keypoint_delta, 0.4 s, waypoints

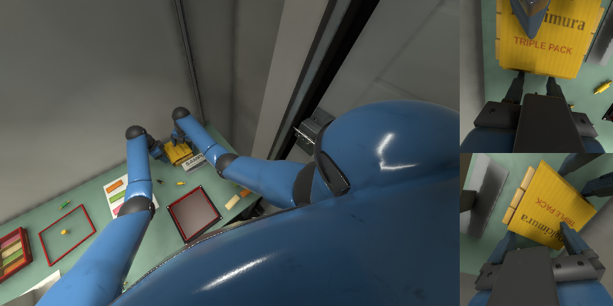R -249 718 498, -17 98 -4, -97 -16 17, 94. L -352 729 434, 14 98 11, 61 0 -80, 47. Base. Camera 768, 0 85 53, 100 0 0

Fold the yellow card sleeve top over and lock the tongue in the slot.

R492502494519497510509508513 L501499502501501499501501499 B500500500
